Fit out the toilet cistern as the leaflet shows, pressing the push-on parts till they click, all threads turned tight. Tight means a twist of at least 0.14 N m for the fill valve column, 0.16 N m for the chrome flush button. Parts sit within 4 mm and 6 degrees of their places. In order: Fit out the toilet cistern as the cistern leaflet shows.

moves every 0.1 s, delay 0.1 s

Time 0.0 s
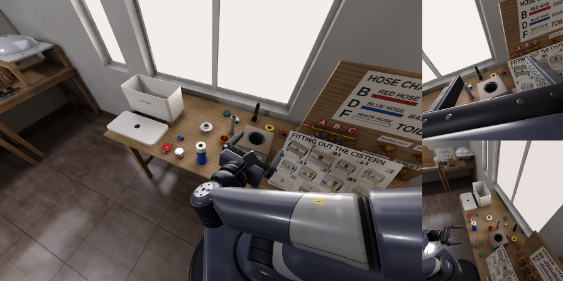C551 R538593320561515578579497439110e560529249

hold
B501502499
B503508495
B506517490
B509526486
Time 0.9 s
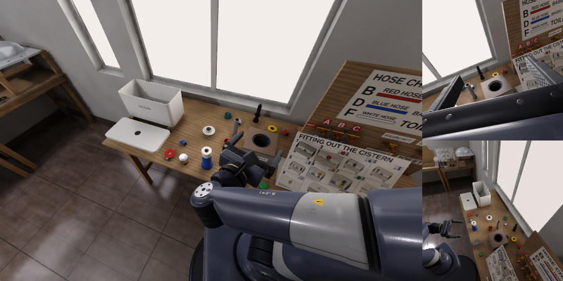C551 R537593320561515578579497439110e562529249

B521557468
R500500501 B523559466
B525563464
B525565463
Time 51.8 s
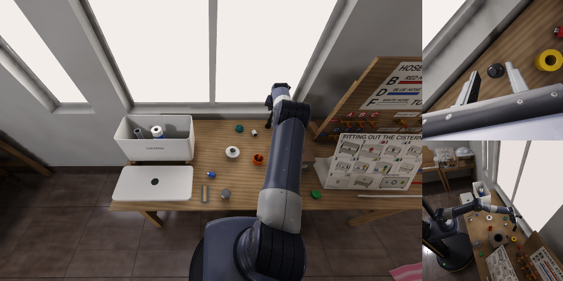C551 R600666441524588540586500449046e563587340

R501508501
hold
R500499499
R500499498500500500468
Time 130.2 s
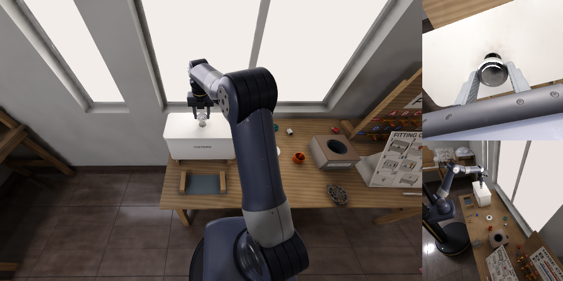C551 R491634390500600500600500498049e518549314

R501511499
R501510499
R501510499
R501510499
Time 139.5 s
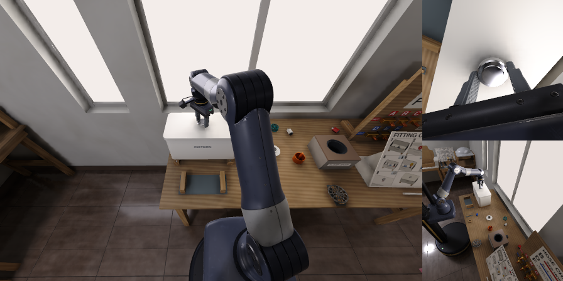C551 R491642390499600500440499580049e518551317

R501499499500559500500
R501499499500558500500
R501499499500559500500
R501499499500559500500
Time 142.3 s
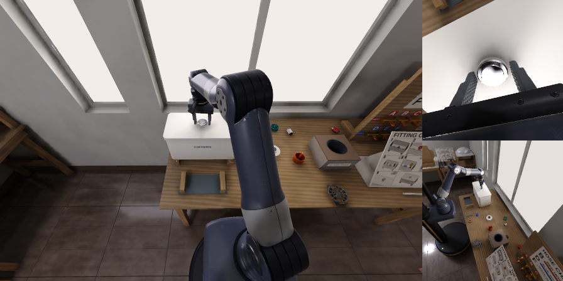C551 R491642390500600500400500500059e518551317

R501499499499442500500
R501499499499442500500
R501499499500441500500
R501499499500442500500
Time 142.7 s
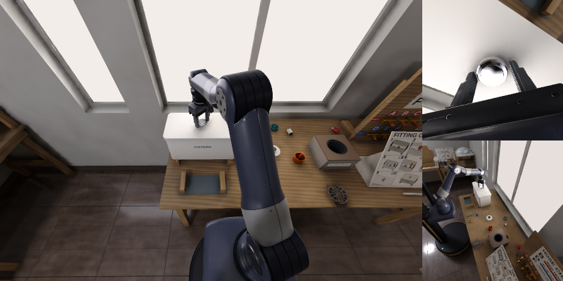C551 R491642390500600500437500422059e518551317

R501499499500441500500
R501499499500442500500
R501499499500441500500
R501499499499442500500
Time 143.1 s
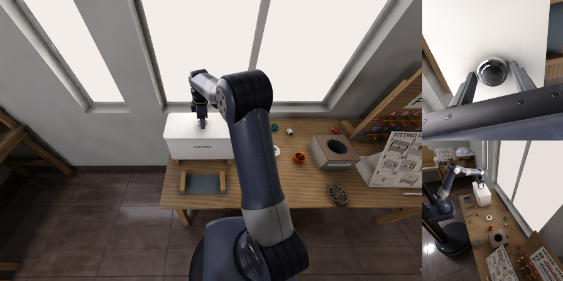C551 R491642390500600500520500402059e518551317

R501499499499442500500
R501499499500441501500
R501499499500442501500
R501499499500447500485
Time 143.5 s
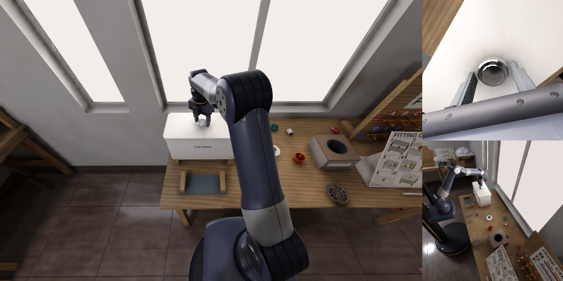C551 R491642390500600500589500454059e518551317

R501499499500466500500
R501499499500488500500
hold
R501499499500504500500
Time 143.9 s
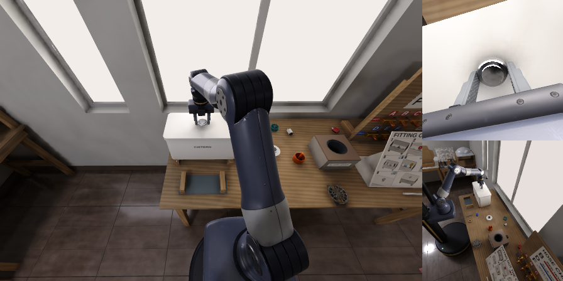C551 R491642390500600500600500504049e518551317

R501499499500525500500
R501499499501547500494
R501499499501557500500
R501499499500558500500
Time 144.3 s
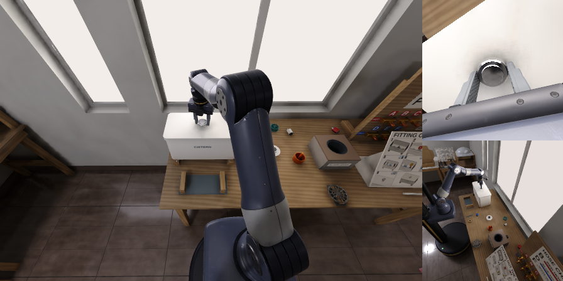C551 R491642390500600500595500468049e518551317

R501499499500559500500
R501499499501559500500
R501499499501558500500
R501499499501559500500
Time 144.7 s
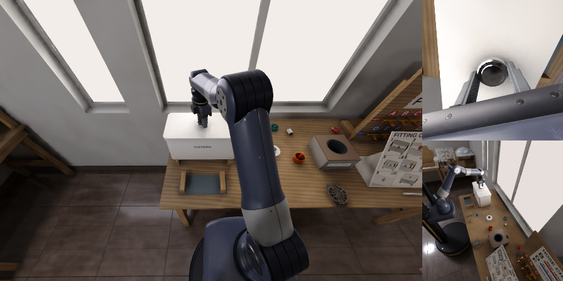C551 R491642390500600500536500407049e518551317

R501499499501559500500
R501499499501558499500
R501499499501559499500
R501499499501559500500
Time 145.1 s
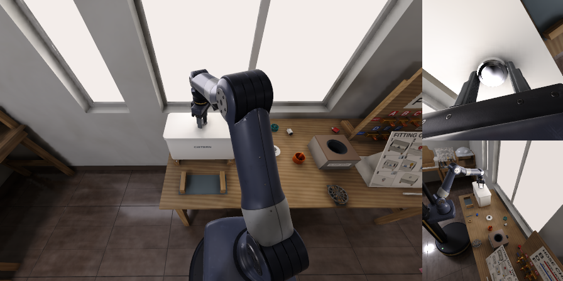C551 R491642390500600500450500413049e518551317

R501499499501560500500
R501499500501558499500
R501499500501558499500
R501499499501559499500
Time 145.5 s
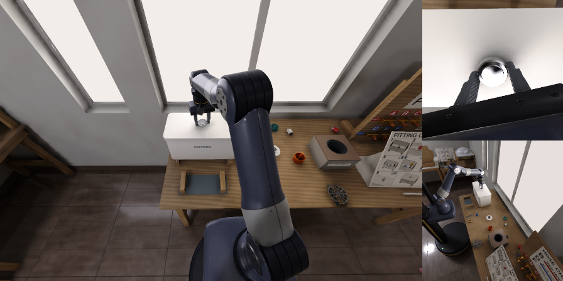C551 R491643390499600500401499483049e518551317

R501499499501558499500
R501499499500559499500
R501499499500559499500
R501499499500559499500
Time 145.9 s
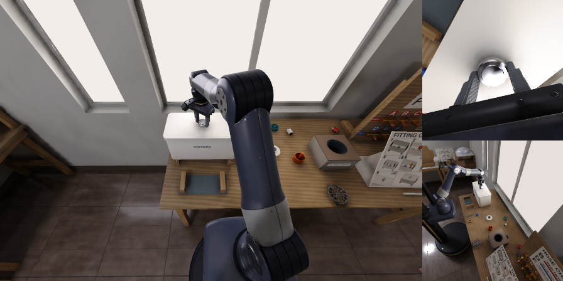C551 R491643390499600500425499566049e518551317

R501499499500558499500
R501499499500558499500
R501499499500559500500
R501499499500558500500
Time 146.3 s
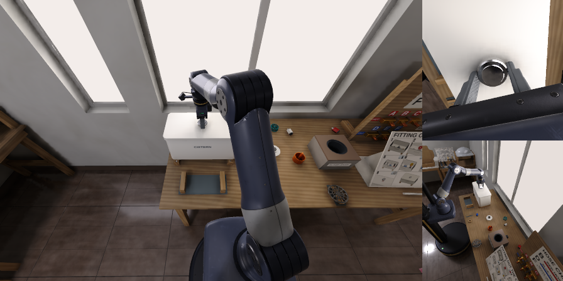C551 R491643390500600501504499600049e518551317

R501499499500558500500
R501499499500555500500
R501499499500535500500
hold
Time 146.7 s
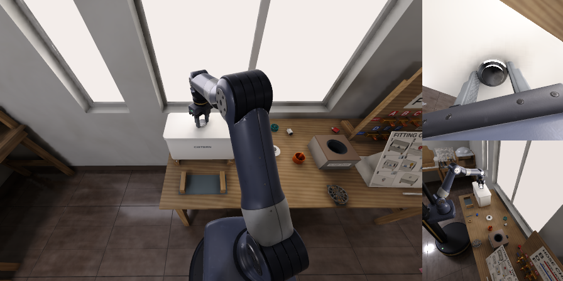C551 R491643390500600500579500562049e518551317

R501499499500502500500
hold
R501499499500500500510
hold
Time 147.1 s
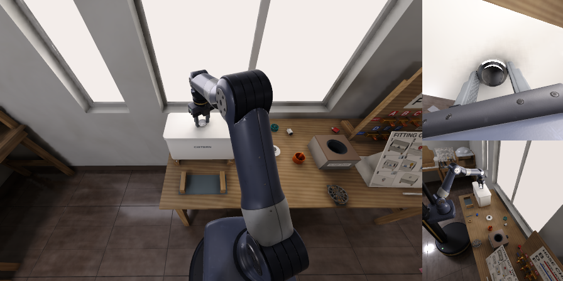C551 R491643390500600500585500553049e518551317

hold
hold
R501499499500496500500
R501499499500476500500
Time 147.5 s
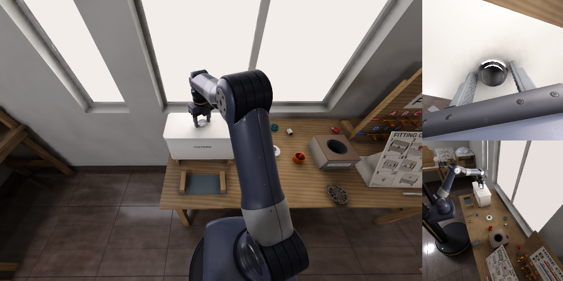C551 R491643390500600500585500553059e518551317

R501499499500455500500
R500499499500445500500
R500499499500444500500
R501499499500444501500
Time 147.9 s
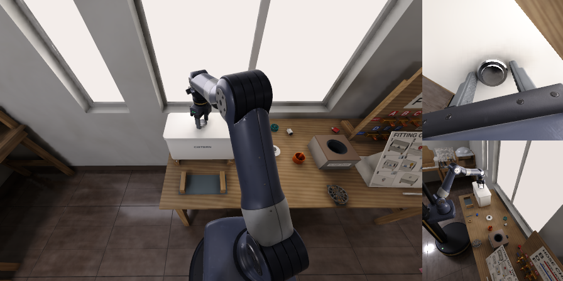C551 R491643390500600500543500590059e517551317

R501499499499443501500
R501499499499444500500
R501500499500443500500
R501499499500444500500
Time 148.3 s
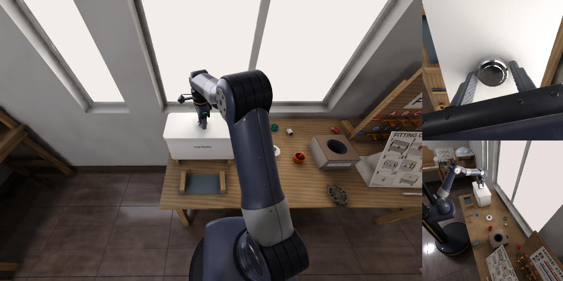C551 R491643390500600500460500592059e517551317

R501499499500444500500
R501499499500443500500
R501499499500443500500
R501499499499443500500
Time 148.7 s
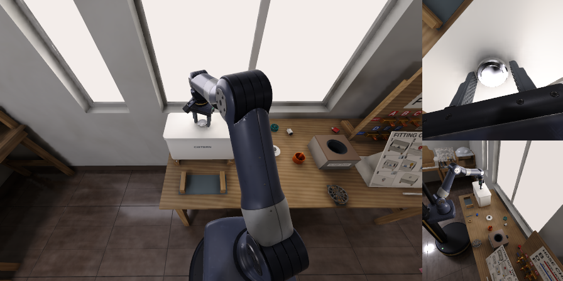C551 R491643390500600500405500531059e517551317

R501499499499444500500
R501499499500444500500
R501499499500444501500
R501499499499444500500
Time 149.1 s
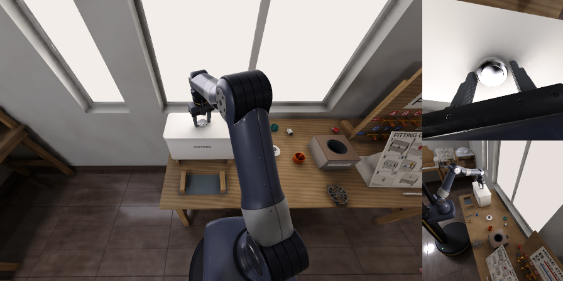C551 R491643390500600500415500448059e517551317

R501499499500443500500
R501499499500442500500
R501499499500444500500
R501499499500444500500
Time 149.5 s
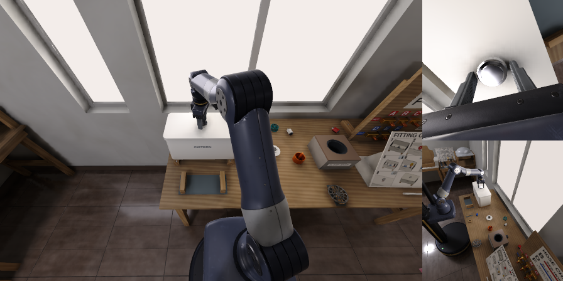C551 R491643390500600500483500401059e517551317

R501499499500444500500
R501499499500443500500
R501499499499448500486
R501499499499467500500
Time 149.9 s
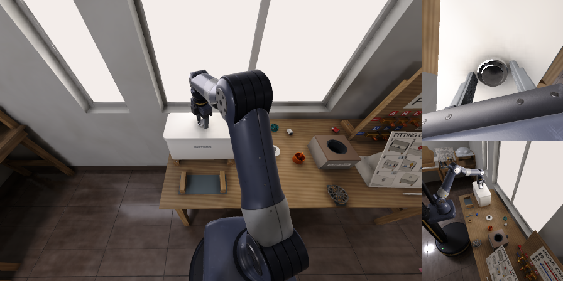C551 R491643390500600501563500423059e517551317

hold
hold
R501499499501504500500
R501499499501525500493
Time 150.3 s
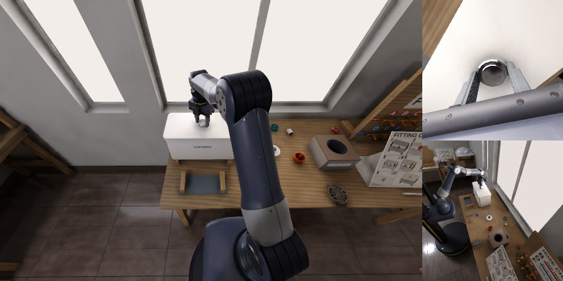C551 R491643390500600500583500444049e517551317

R501500499501547500504
R501500499501557501500
R501500499501558501500
R501500499501559500500
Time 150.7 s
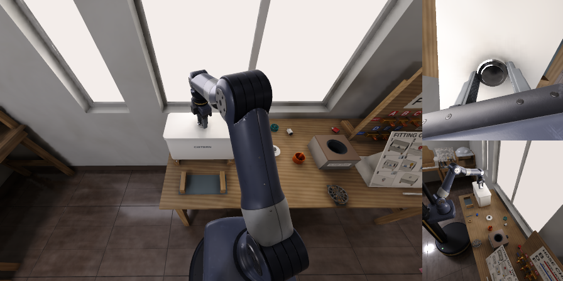C551 R491643390500600500539500408049e517551317

R501500500501559500500
R501500499501559500500
R501500499501558500500
R501500499501558500500
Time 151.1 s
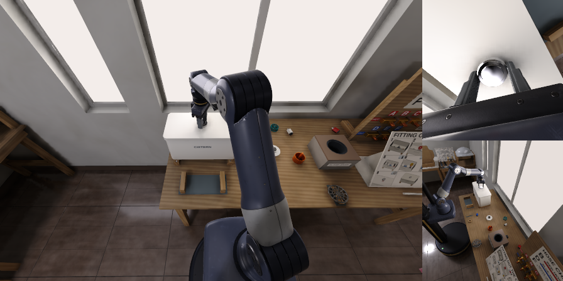C551 R491643390500600499452499412049e518552317

R501500499501559499500
R501500499501558499500
R501500499501559499500
R501500499501559499500
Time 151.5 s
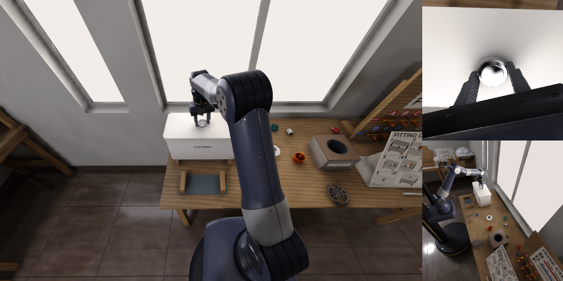C551 R491643390499600500402499480049e518551317

R501499499500558499500
R501499499500558499500
R501499499500559499500
R501499499500559499500
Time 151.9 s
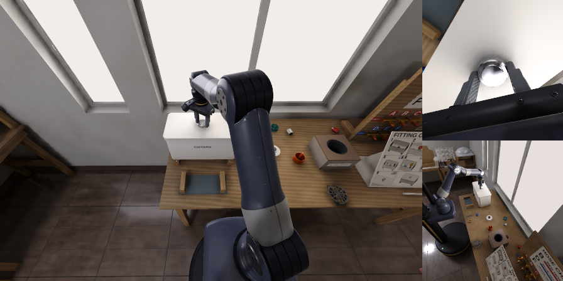C551 R491643390499600500423499564049e518551317

R501499499500558499500
R501499499500558499500
R501499499500559500500
R501499499500560500500
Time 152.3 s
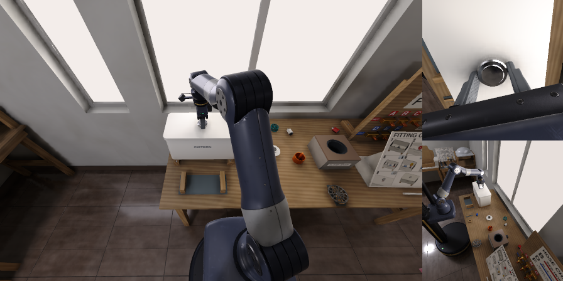C551 R491643390500600501500499600049e517551317

R501499499500555500500
R501499499500534500500
hold
hold
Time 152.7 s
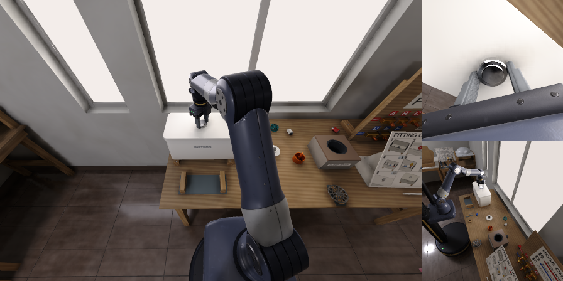C551 R491643390500600500567500574049e517552317

hold
R501499499500501500513
hold
hold
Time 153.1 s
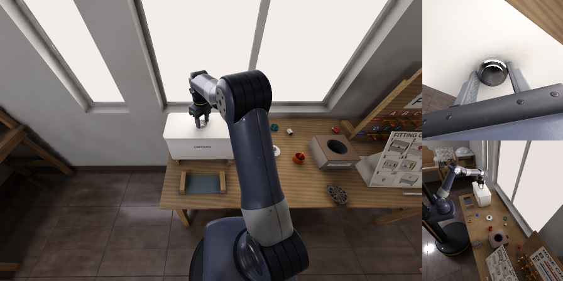C551 R491643390500600500568500573053e517552317

hold
R501491498501500501500
R501477497502500502500
R503469490505500505528
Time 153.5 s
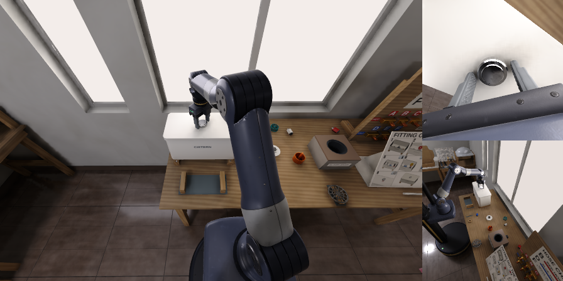C551 R491642390500600500569500573062e518551316

R506470481509500510500
R509475475511500513500
R509481473512500513500
R508485474512500513500
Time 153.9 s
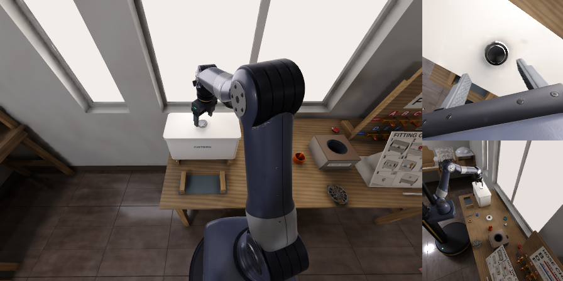C551 R493630383487598512569500573086e525539303

R508485474512500514500
R507487476511500513500
R506489481509500510500
R504493488506500506500
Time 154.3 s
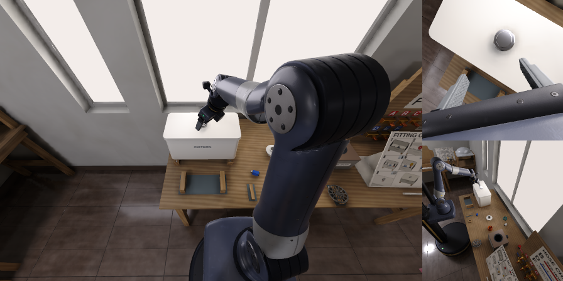C551 R496624372469590530569500572090e533530284

R502497495
hold
hold
hold
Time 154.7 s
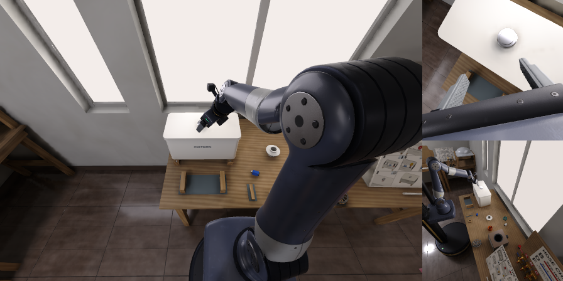C551 R497622369464587535569500572090e534528279

hold
R500500499
hold
hold
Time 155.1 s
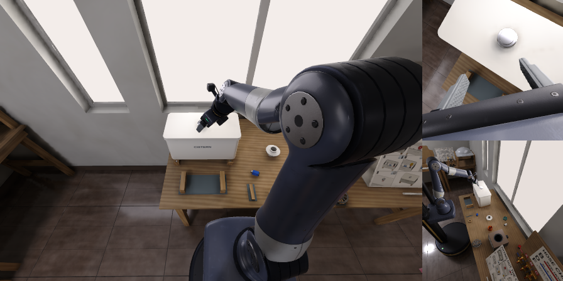C551 R497622369464587535569500572090e534528279

hold
hold
R500499500
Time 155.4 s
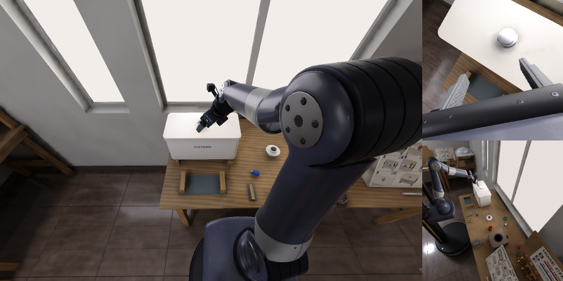C551 R497623369464587535569500572090e534528279

done
